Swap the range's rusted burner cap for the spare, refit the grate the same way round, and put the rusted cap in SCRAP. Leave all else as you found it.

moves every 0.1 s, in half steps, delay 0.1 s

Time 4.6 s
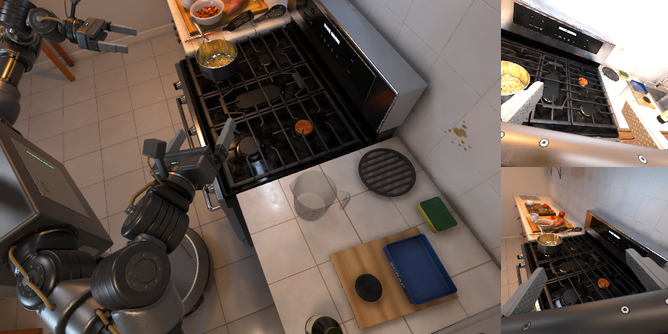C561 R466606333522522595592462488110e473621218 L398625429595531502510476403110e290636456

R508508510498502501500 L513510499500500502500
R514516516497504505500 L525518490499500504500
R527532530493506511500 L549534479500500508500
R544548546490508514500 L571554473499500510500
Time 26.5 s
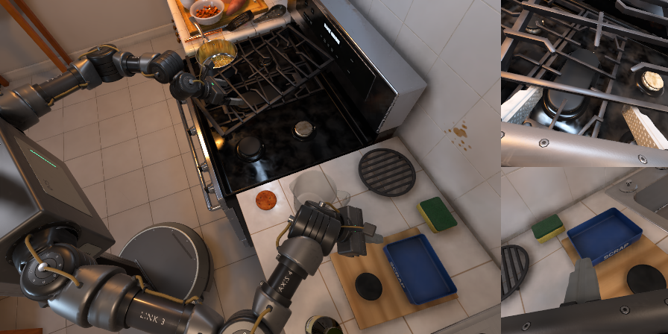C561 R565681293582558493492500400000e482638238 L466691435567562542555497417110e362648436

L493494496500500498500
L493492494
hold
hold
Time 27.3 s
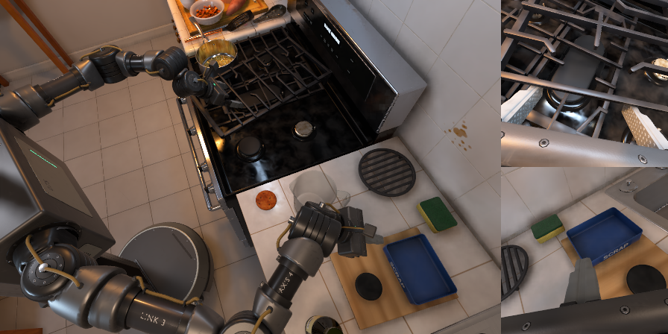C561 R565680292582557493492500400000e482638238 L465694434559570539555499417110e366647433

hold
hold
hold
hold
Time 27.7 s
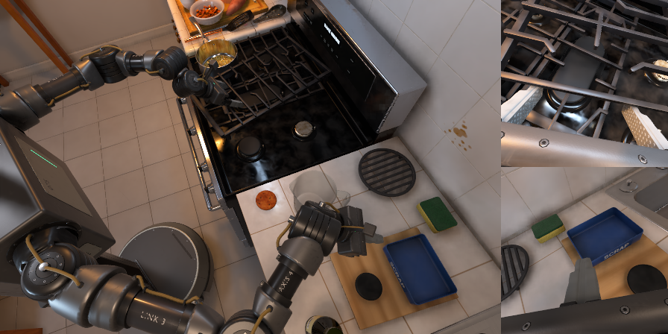C561 R565681293581558493492500400000e482638238 L465694434560570539555499417110e366647433

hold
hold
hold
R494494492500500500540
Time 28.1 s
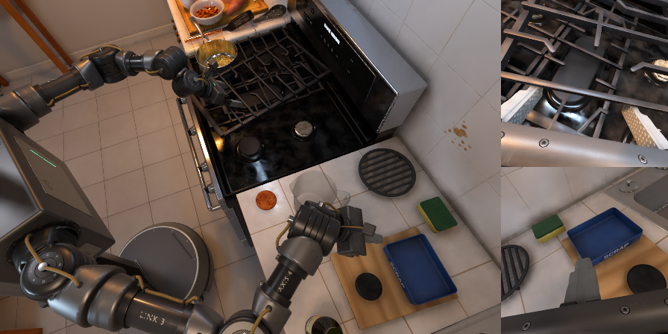C561 R565681293582558493492500400000e482638238 L465694434560570539555499417110e366647433

R488494482500504500540 L503464497513500472500
R482494466500506498540 L502462499516502471500
R472496441502512499540 L502458500517502465500
R466502417502518499540 L500456500520502464500
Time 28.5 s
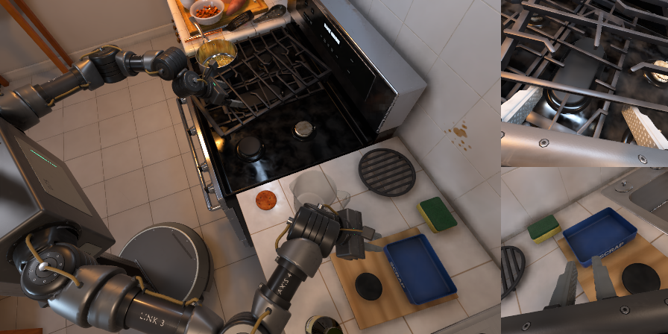C561 R563681288581557490488500401036e482638235 L465693435562568540554500416110e364647434

R462514406502522500540 L498452500520500464500
R462528408500522500537 L496456499517500465500
R472540425500516500500 L499460498514500469500
R483546446500512500500
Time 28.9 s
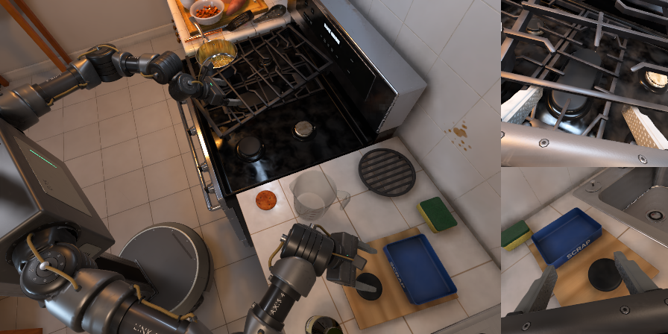C561 R557687271579558480475500403088e478639228 L465691436568560543553501415110e360649437

R491538469
R496526484 L500468494510500478500
R496510493
R493500494 L488474497
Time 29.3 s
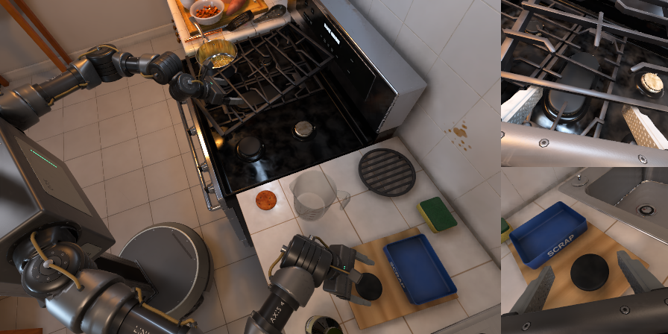C561 R557693268578558477472500404088e477641226 L466690435569559543555497416110e361649437

hold
hold
hold
hold
hold
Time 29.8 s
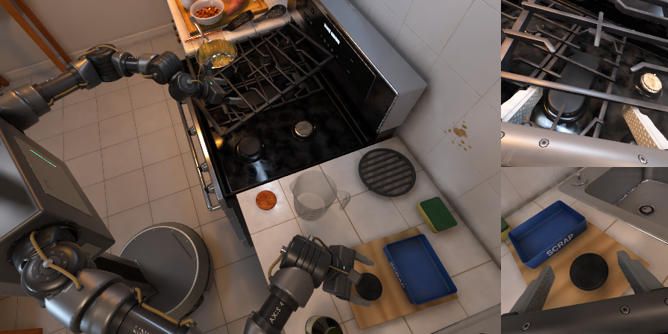C561 R557693268578558477472500404088e477641226 L466690435569559542555497416110e361649437

hold
hold
R502506492
R511520490
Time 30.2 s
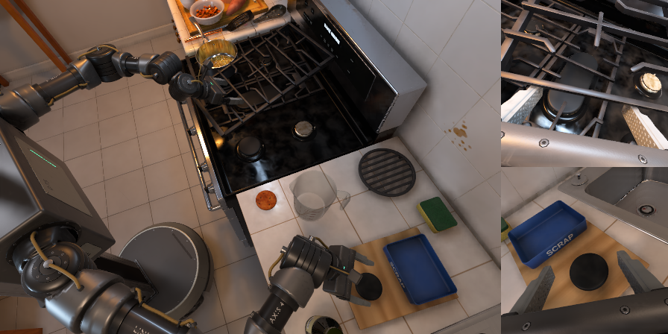C561 R558694268578558477472500404088e477641226 L466690435569559542554497416110e361649437

R516534487
R515538489
R508536492
R501528494
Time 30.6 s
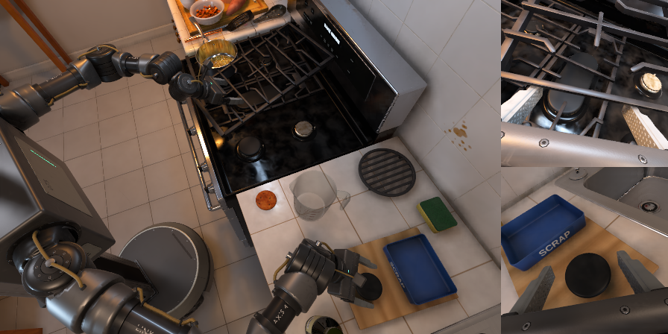C561 R562702267578558477472500404088e477644226 L466690435569559542554497416110e361649437

R495512495
hold
hold
R493494496500500498460
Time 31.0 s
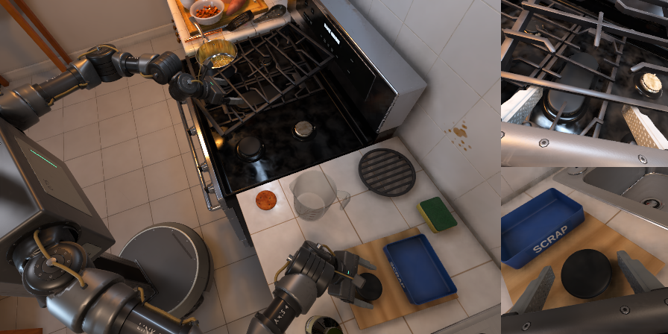C561 R562704267578558477472500404088e477644226 L466690435569559542554497416110e361649437

R495494497500500498460
R495494497500500500460
R495494495500500500460
R493494494500500500490
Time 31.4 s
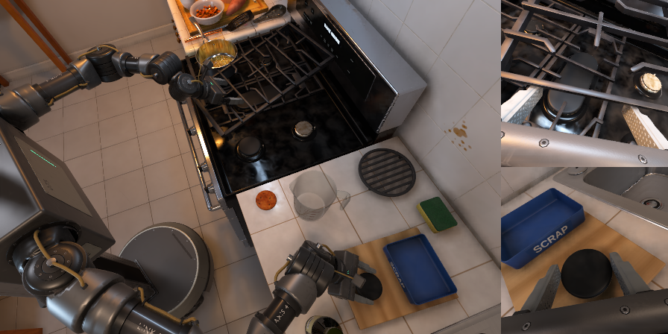C561 R562704267578558477472500404068e477645226 L466690435569559542554497416110e361649437

R493494494500500498490
R493494494502500499490
hold
hold
R493494496500500500500
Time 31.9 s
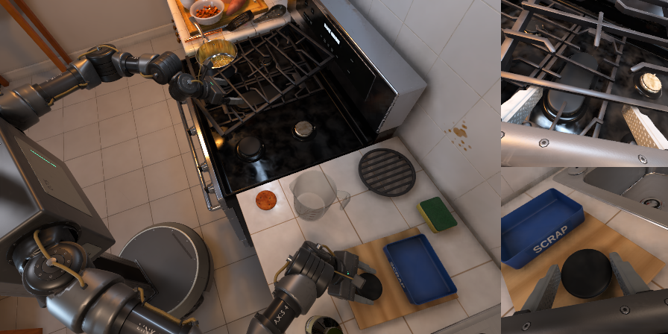C561 R562704267579558478472501404068e477644226 L466690435569559542554497416110e361649437

hold
hold
hold
hold
R495478497
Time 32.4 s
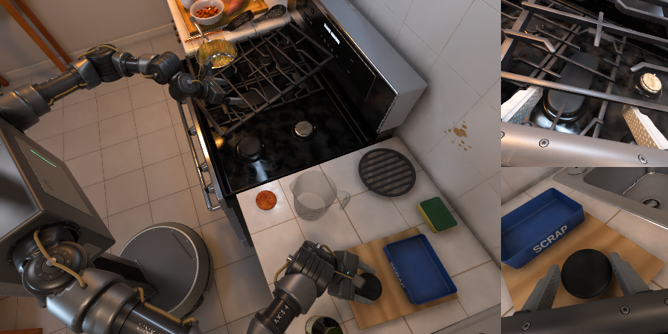C561 R562704267578558477472500404068e477644226 L466690435569559542554497416110e361649437

R496460501
R499432520500494498500
R503414546500488498500
R506410572500484498500e520472536
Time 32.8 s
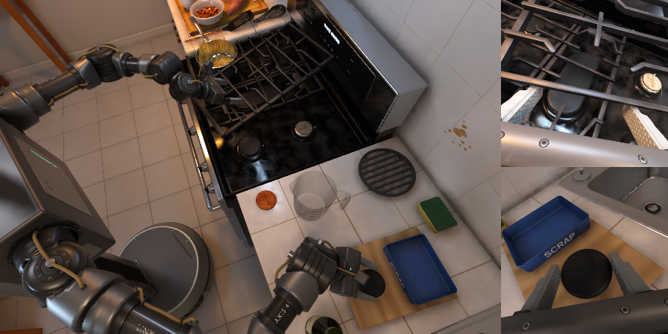C561 R563694271579558481476500403068e478642228 L466690435569559542555497416110e361649437

R508420589500480498500
R507432603500478498500
R503442608500476498500
R498446613500474498500
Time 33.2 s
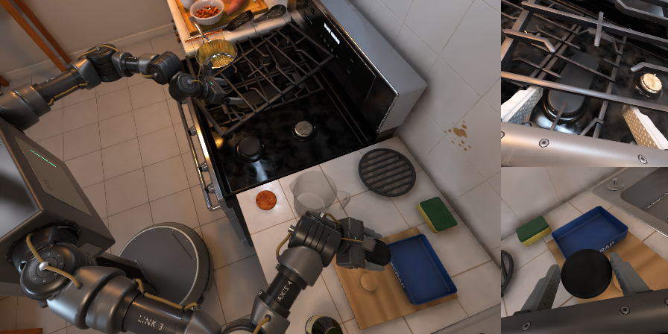C561 R565682291581558492490500401068e482638238 L466690435569559543555497416110e361649437

R494454612500474498500
R487460616500474498500
R482468617500474498500
R476474618500474498500
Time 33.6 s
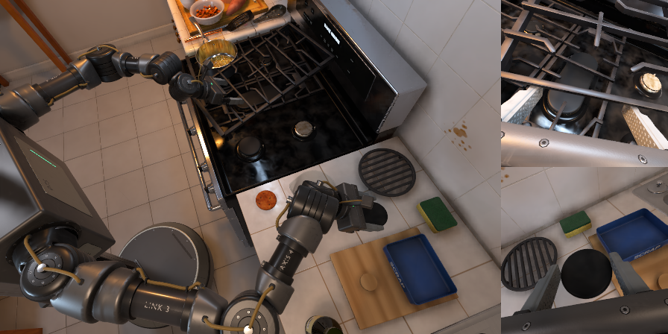C561 R564675314582557506507500400068e485636250 L466690435569559542554497416110e361649437

R472478617500474498500
R468486618500474498500
R464492615500474498500
R460498616502474499500
